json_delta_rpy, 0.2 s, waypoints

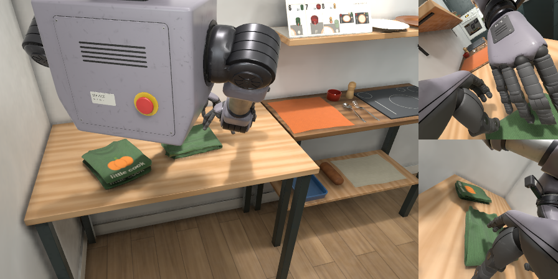R 528 -58 88, -14 12 -98, -13 98 13, 96, tips 15 -12 123, 26 106 124, 5 107 125, -16 107 122, -40 102 103. L 624 -3 89, -5 -10 -99, -57 82 -5, 43, tips 15 -18 124, 23 -75 125, 5 -76 125, -13 -76 122, -34 -76 110. Base. Camera -554 -289 756, 81 21 -55, 25 -97 1

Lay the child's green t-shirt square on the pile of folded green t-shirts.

{"right": {"position": {"x": -1.5, "y": 0.9, "z": -0.9}, "rotation": {"roll": 0.0, "pitch": 0.2, "yaw": 0.0}, "thumb": {"thumb_x": 0.4, "thumb_y": 0.5, "thumb_z": 0.4}, "index": {"index_x": -0.1, "index_y": 0.0, "index_z": 0.1}, "middle": {"middle_x": 0.0, "middle_y": 0.3, "middle_z": -0.1}, "little": {"little_x": 0.0, "little_y": -0.7, "little_z": 0.2}}, "left": {"position": {"x": -1.3, "y": 0.5, "z": -0.7}, "rotation": {"roll": 0.0, "pitch": 0.1, "yaw": 0.0}, "grip": 0.45, "thumb": {"thumb_x": -0.1, "thumb_y": -0.1, "thumb_z": 0.0}, "index": {"index_x": -0.4, "index_y": -0.4, "index_z": -0.3}, "middle": {"middle_x": 0.0, "middle_y": -0.6, "middle_z": 0.0}, "ring": {"ring_x": -0.3, "ring_y": 0.0, "ring_z": 0.0}, "little": {"little_x": 0.1, "little_y": -0.8, "little_z": 0.0}}, "base": {"forward": 26.3, "left": -12.0, "turn_left": -3.5}}
